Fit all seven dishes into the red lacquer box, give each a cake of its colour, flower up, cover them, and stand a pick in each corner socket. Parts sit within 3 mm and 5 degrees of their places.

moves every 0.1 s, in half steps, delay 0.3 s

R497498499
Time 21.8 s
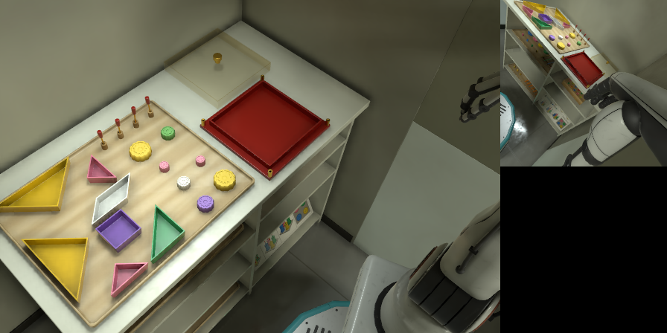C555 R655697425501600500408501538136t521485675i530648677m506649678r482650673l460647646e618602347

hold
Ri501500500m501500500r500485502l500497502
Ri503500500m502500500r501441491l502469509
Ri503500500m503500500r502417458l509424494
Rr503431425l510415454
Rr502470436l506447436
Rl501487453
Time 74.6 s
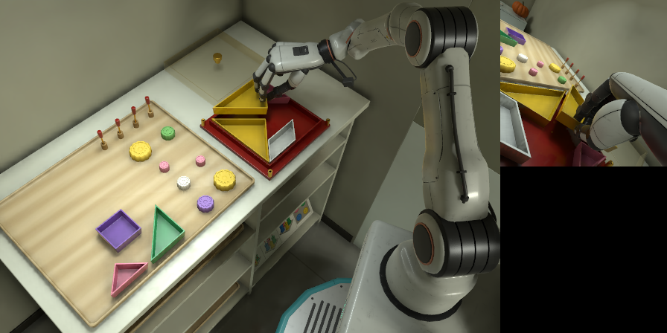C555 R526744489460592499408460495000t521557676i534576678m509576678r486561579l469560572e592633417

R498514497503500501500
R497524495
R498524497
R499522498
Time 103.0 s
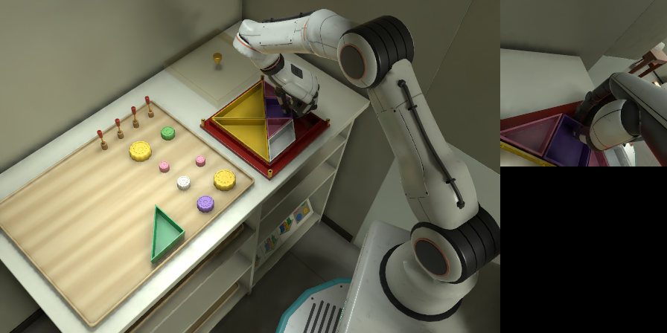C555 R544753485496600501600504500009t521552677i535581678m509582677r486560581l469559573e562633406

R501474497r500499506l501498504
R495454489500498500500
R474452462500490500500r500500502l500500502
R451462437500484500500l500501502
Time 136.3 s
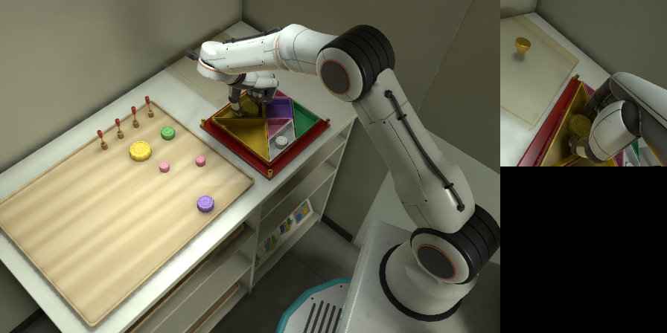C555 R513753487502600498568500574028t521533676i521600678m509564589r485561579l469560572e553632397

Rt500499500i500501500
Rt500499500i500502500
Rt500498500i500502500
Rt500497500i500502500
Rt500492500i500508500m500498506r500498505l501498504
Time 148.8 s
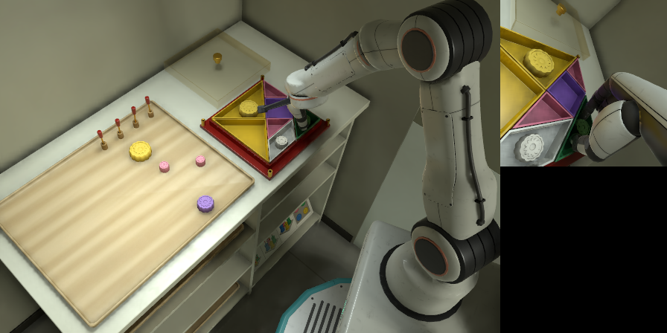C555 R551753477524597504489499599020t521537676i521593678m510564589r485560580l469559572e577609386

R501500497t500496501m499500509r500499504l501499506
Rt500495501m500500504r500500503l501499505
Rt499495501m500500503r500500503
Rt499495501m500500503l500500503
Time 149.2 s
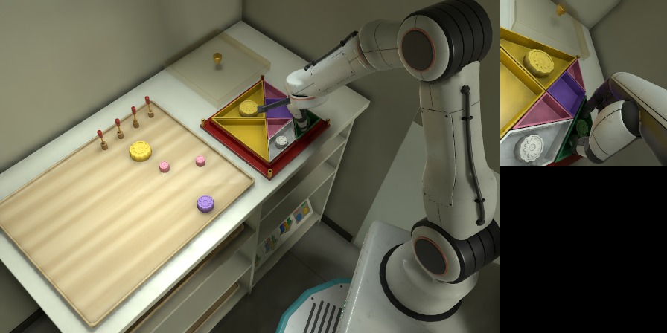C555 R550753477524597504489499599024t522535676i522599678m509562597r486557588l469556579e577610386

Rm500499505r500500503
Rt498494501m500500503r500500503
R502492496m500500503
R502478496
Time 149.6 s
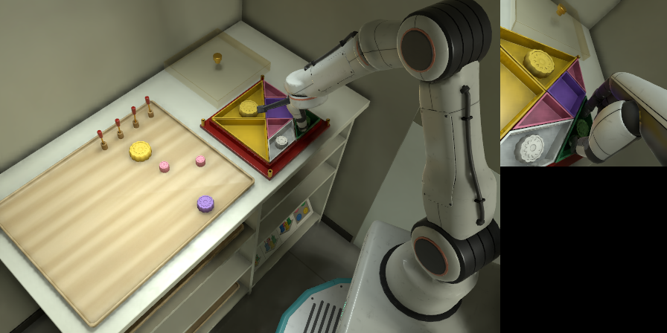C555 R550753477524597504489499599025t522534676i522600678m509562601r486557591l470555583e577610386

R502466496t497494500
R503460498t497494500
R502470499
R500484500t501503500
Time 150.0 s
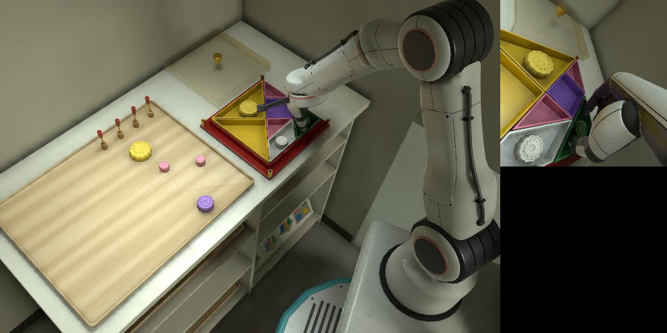C555 R550750477524597504489499599027t522532677i522600678m509561605r486557594l469555584e579608384

Rt501505500
Rt501505500
hold
R494492492500502500500t501495500i500506500
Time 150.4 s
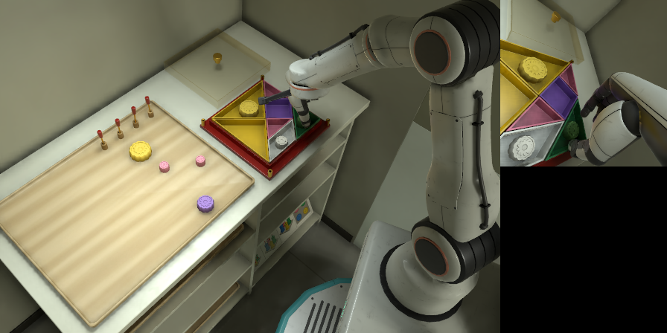C555 R550745477524597504489499599030t521529677i522600678m509561606r486557594l469555584e580606382

R484478480498504501500t500490500i500511500
R467470462499508503500
R451476444499512506500
R437486430500514507500
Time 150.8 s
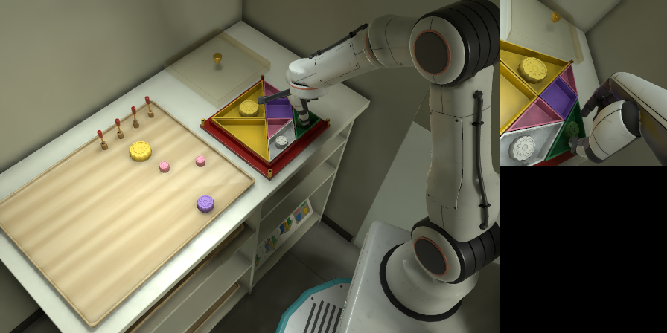C555 R550745476524597503490499599028t521532677i522601678m509561606r486557594l469555584e580606381

R431492426500514507500
R432498423497516507500
R431500421496516508500
R430500424498516508500
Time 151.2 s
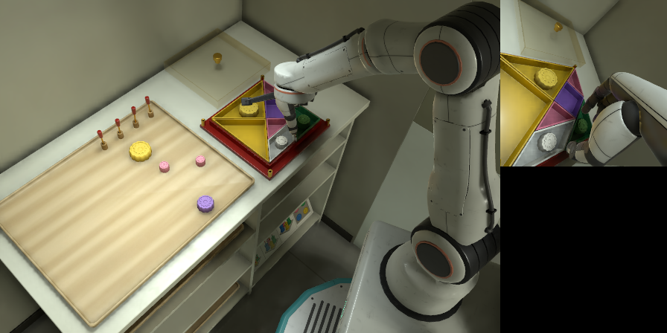C555 R540740465520598502498498600042t521523677i522611678m509561606r486557594l469555584e579604374

R430498424498516508500
R432500423498516508500
R432500423498516508500
R430500424498516508500
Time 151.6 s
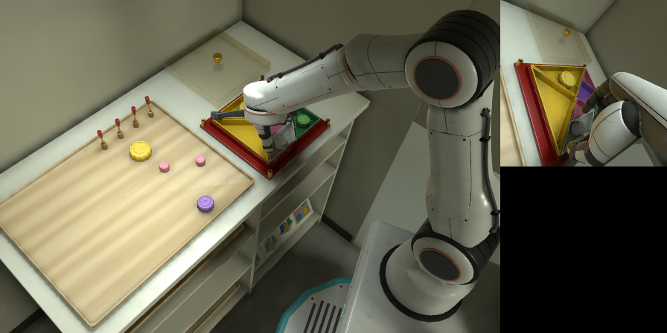C555 R522740447514599500512498599042t521523677i522611678m509561606r486557594l469555584e572604367

R429500423498514508500
R430502424498514508500
R432504423498516508500
R433512425500516507500
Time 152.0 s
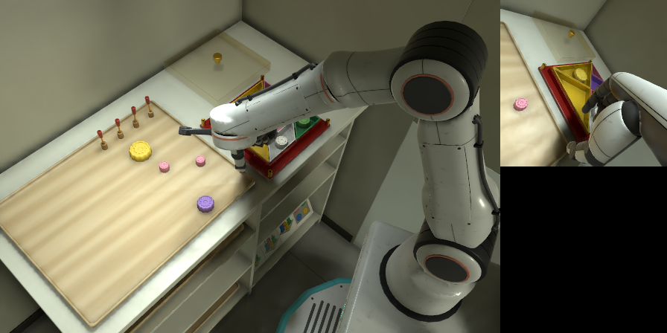C555 R507740430508600500524498597042t521523677i522611678m509561606r486557594l469555584e566605362

R438524431500514507500
R451534447499510506500
R470540467498506504500
R488532486498502504500
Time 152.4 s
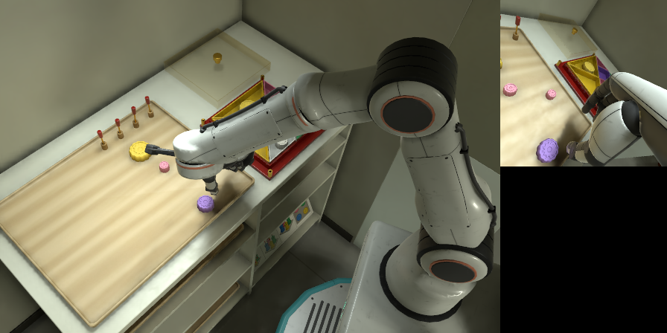C555 R492741413502600501535498594042t521523677i522611678m509561606r486557594l469555584e556609358

hold
R503500501
hold
hold
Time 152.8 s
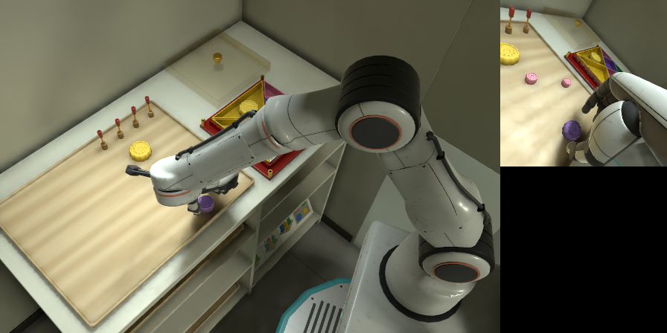C555 R486749407500600501539499592042t521523677i522611678m509561606r486557594l469555584e550613357

hold
hold
R504498502
hold
hold
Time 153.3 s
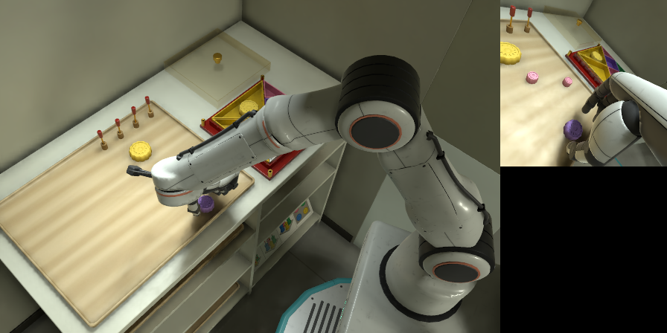C555 R486749407500600500539500592042t521523677i522611678m509561606r486557594l469555584e551613357

hold
R502514499t500506500i500495500
R503528501
R503532501i500495500
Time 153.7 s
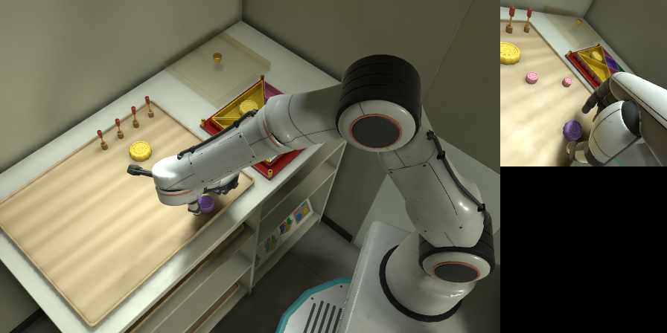C555 R486749407500600500539500592042t521523677i522611678m509561606r486557594l469555584e551613357

R503524501t500502500i500498500
R500514500t500506499i500495499m500500497r500500498l501500499
Rt500501500i500499500m500501500r501500500l501500500
R503498501t500504499i500496499m500500499r500500499l501500499
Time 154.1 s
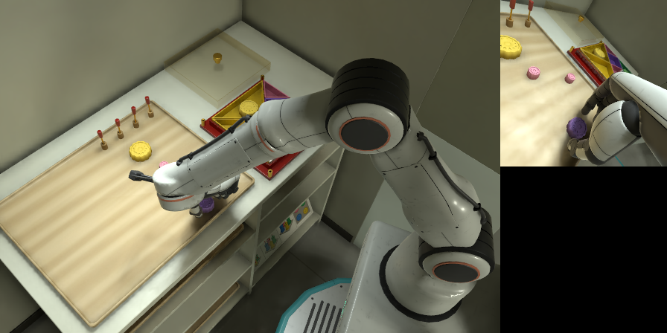C555 R486755407500600500539500592034t521529677i522606678m509561606r486557594l469555584e547616358

Rt500498500i499501500m500500501r500500501l500500501
Rt500502500i499499500
Rt500503501i500498501
Rt500504500
Rt500504500i500496500
Rt500505500i500494500
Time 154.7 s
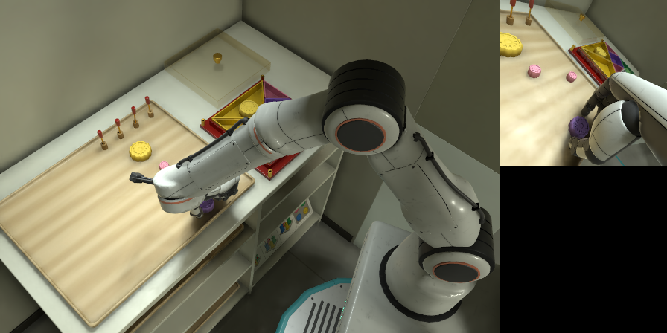C555 R486756407500600500539500592030t521531676i521603678m509562605r486557594l470555584e547616358

hold
Rt500499500i500499500
Rt500503499i500496499r500500499l501500499
Rt501507498i501493498m500500496r500500496l501501497
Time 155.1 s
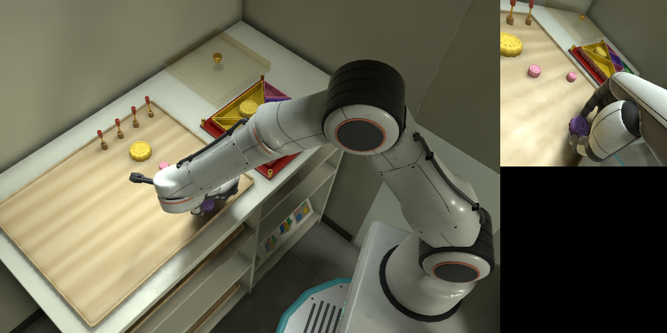C555 R486756407500600500539500592022t521537677i521599678m509562605r486557594l470555585e547616358

Rt501510498i501491498l501501496
Rm500500495r500500496l501501496
Rt501509498i501491498m500500495r500500496l501501496
Rr500500496
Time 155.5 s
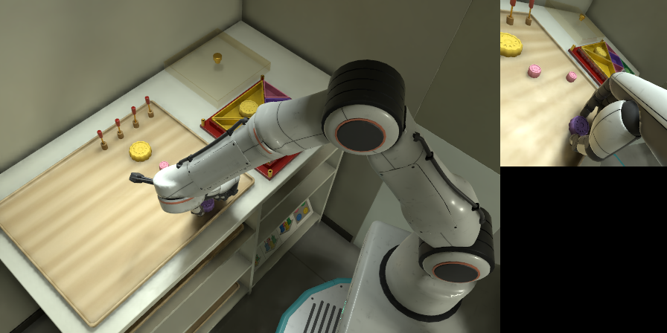C555 R486756407500600500539500592020t521538676i522597678m509562603r486557591l470556582e547616358

Rm500500496r500501496l500501497
Rm500500496r500501496l500500497
R503494501m500500496r500501496l500501497
R503476501m500500496r499501496l500501497
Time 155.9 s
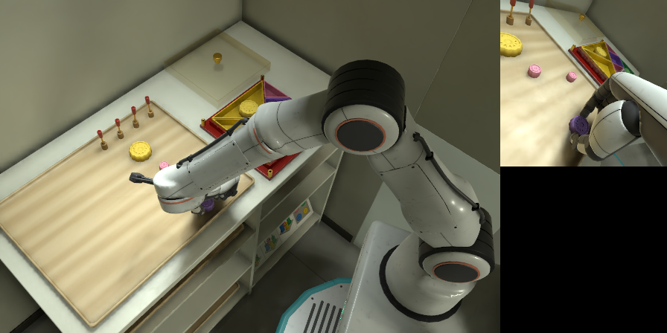C555 R486756407500600500539500592018t522539676i522596677m509562597r486557587l470557578e547616358

R506454505500502500500
R519440528500504500500m500501497r499502498l500501498
R534442552500506500500
R547458572500510500500m500502498r500502498
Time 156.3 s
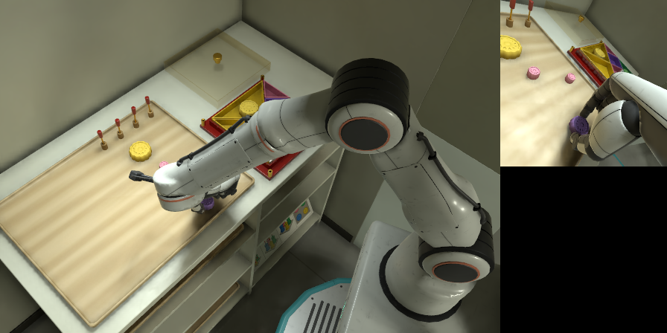C555 R486751408499600500539500592017t522540676i522595677m509562591r486558581l469559574e550614358

R555478583500512500500
R558492587500512500500
R557496589502512499500
R557498589502512499500
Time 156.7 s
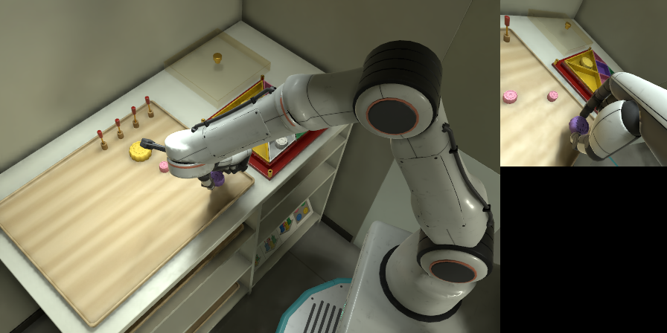C555 R495742422499600500545500589018t522540676i522595677m509564589r486560580l469559572e558609362

R559498588503510501500
R560498590503512501500
R559498588503512498500
R557500589503512498500
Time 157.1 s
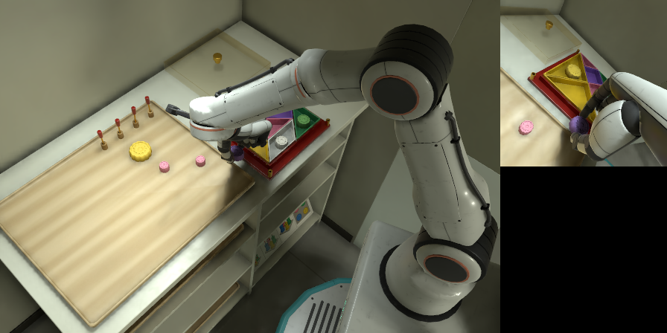C555 R506742439499600499552501586018t522540676i522595677m509564589r486561579l469559572e561609368

R556500588503512501500
R557498589503512501500
R556500588503510498500
R555504586503510498500
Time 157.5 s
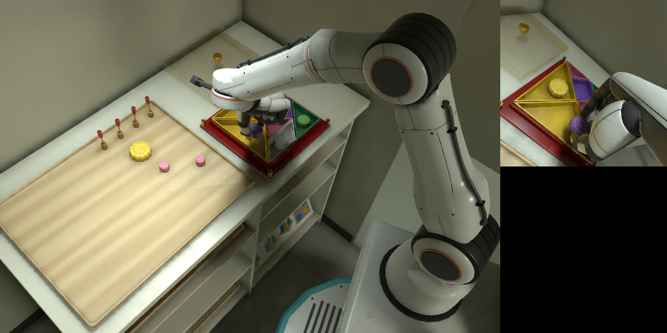C555 R520742462499600499560501580018t522540676i522595677m509564589r486561579l469559572e564611379

R552508578503510501500
R539512560503508501500
R527516539504506499500
R513512518
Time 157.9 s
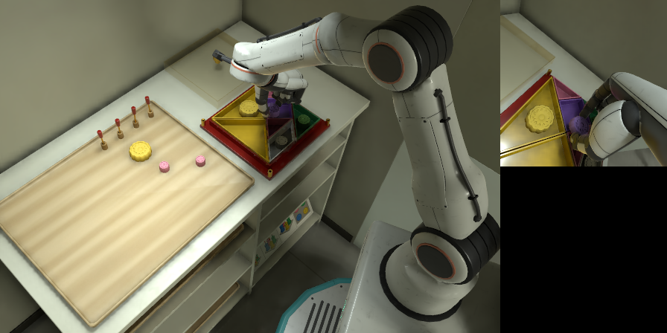C555 R532743480499600499566501575018t522540676i522595677m509564589r486561579l469559572e566615389

hold
hold
hold
hold
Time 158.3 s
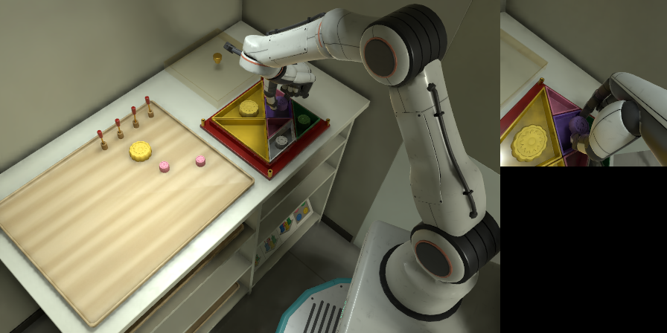C555 R536745486500600501568500573018t522540676i522595677m509564589r486561579l469559572e566618392

hold
hold
R501498497
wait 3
R497506499496500498500
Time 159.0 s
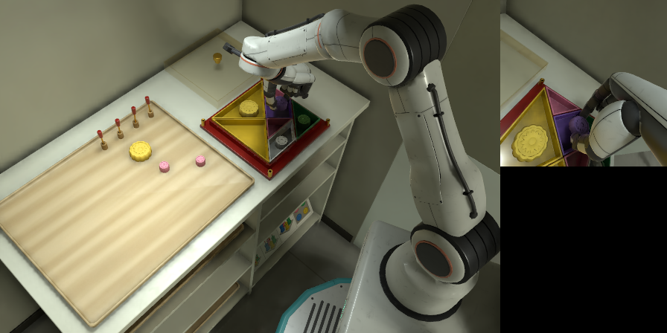C555 R535745486500600501568499574018t522540676i522595677m509564589r486561579l469559572e566618392

R494514499494500495500
R497520499
R500520500
R502516499
R501512497
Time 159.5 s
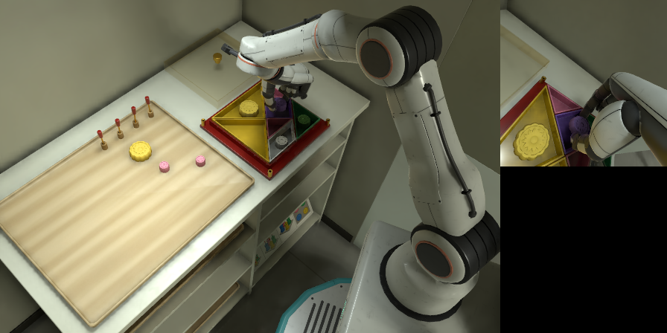C555 R535747486502600499568500573018t522540676i522595677m509564589r486561579l469559572e565620394

hold
hold
hold
R502498499
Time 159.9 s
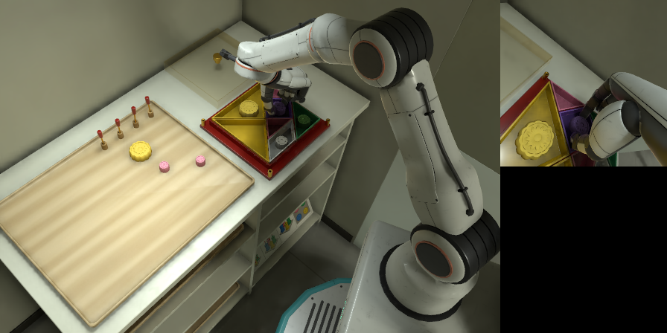C555 R534751486502600498568500574018t522540676i522595677m509564589r486561579l469559572e563622395

Rt500506499i500495499
Rt500502500i500498500
Rt500499500i500501500
Rt500499500i500501500
Rt500498500i500502500
Rt500498500i500502500
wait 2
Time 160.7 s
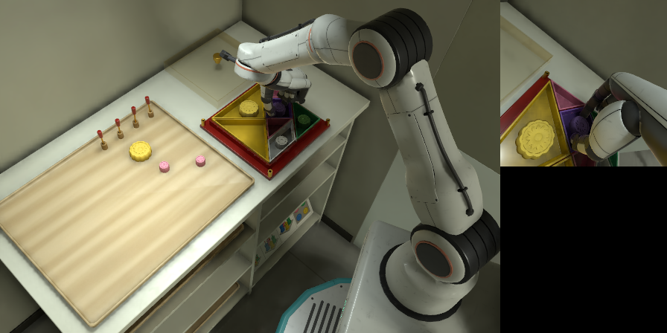C555 R534751486502600498568500574021t521539676i522597678m509564589r486561579l469559572e563622395

Rt500497500m500498507r500500504l501498505
hold
Rt500497500r500499502l501498503
Rr500499502l500500501
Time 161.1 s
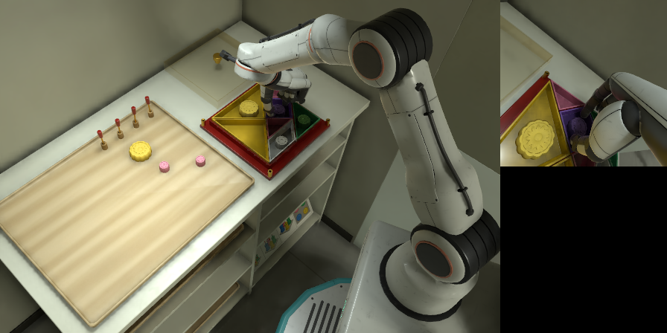C555 R534751486502600498568500574023t521537676i522598678m509564589r486560580l469559572e563622395

Rt500498500
R503496498r500499501
R502482499
R502466499
R501460497m500500502r500499502l501499502
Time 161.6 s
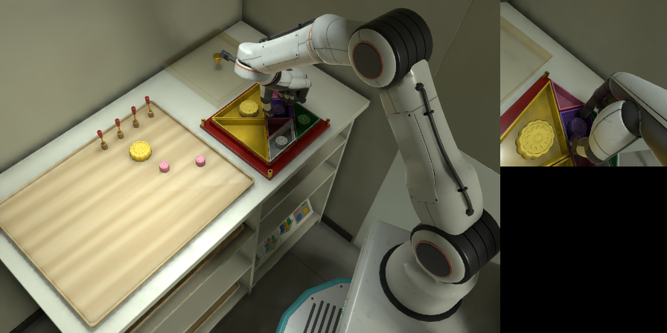C555 R535751486502600498568500574025t521534676i522599678m509562596r486559585l469557577e563622395

R501466497i500501500m500500506r500500503l500500502
R502482499m499500507r500500503l500500502
R502492499t500499501m499500506r500500503l500500502
Rr500500503l501500502
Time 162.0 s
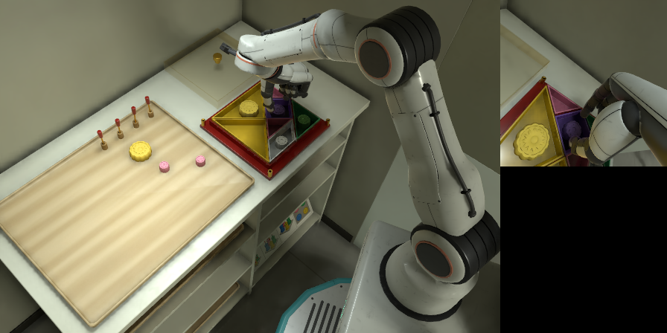C555 R535744486502600499568500574026t521533676i522599678m509562598r486558586l469557579e565619393

Rm500500503r500500503l501500502
R499496498t500497500i499504500r500500503l500500502
R485484493t500491500i499509501r500500503l500500502
R470472484500498500500t500486500i500514501r500499502
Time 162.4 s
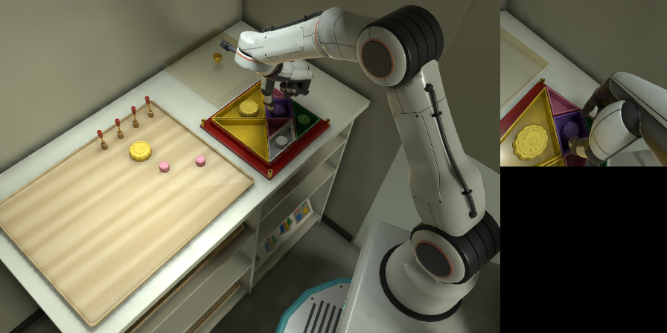C555 R535743486502600498568500573027t521532677i522600678m509561604r486558590l469557581e566618393

R446472474t500485500i500514500r500499502l501499501
R423480466500496500500l501499501
R411490462500496500500
R409496461501496502500l500499501
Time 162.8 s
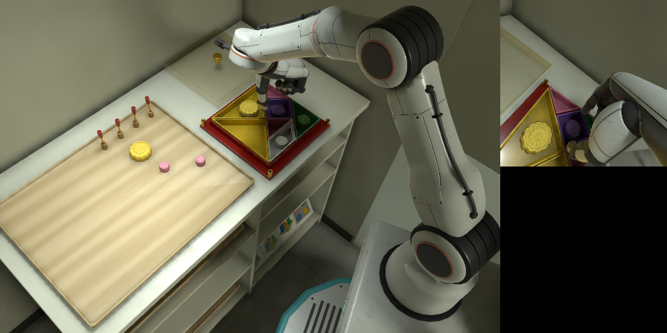C555 R528739483502600499567500574048t521519677i521614679m509562605r486557593l469557583e564618390

R408498462499496503500
R409498461499496503500
R408498462499496503500
R409498461499494503500
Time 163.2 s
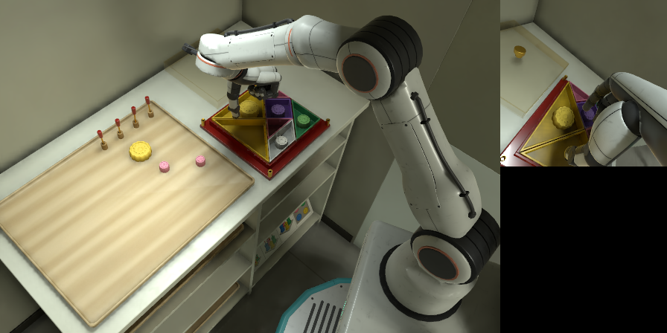C555 R508738475502600499565499576055t521514677i521618678m509562605r486557594l470555584e555621387

R409498461
R408498462501496502500
R408500462501494502500
R408500462
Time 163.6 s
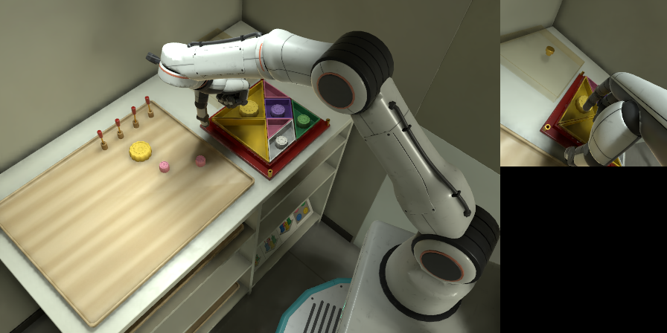C555 R487738466501600500563499578055t521514677i521618678m509562605r486557594l469555584e546628384

R411498462499496503500
R411498462499494503500
R409502463499494503500
R409510463499496503500
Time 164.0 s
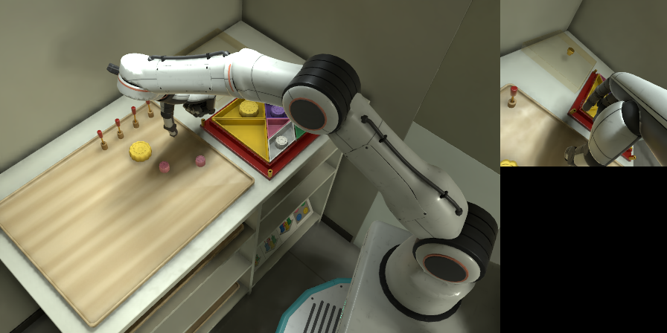C555 R467738458501600500561499580055t521514677i521618678m509562605r486557594l469555584e535638382

R417524465499496503500
R428536470501496504500
R454542483
R478538493
